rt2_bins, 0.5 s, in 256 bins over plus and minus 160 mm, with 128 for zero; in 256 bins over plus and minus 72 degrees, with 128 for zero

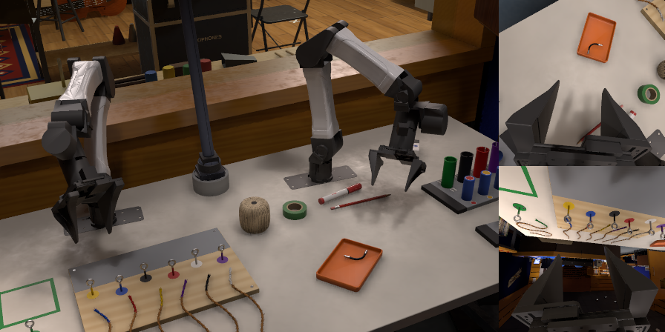R 306 -327 133, 72 20 -67, -43 88 -20, 75. L 334 355 120, 47 -42 -78, -68 -73 -1, 75. Camera 1394 -295 856, -84 24 -49, 30 95 -4

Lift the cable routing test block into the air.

0 128 128 128 128 128 128 0 115 143 131 134 125 129 34
